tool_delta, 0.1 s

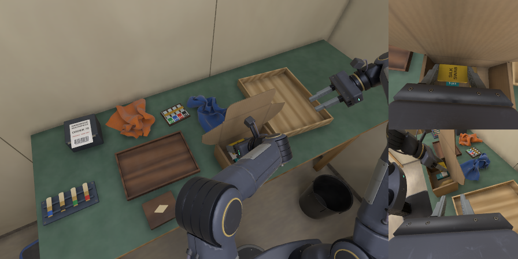R 433 567 515, -76 64 -11, -14 0 99, 34. L 172 692 421, -27 79 54, 90 0 44, 69. Base. Camera 778, 1 82 58, 100 -1 0

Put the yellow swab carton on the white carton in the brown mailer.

R500500500 L486501524500500500497
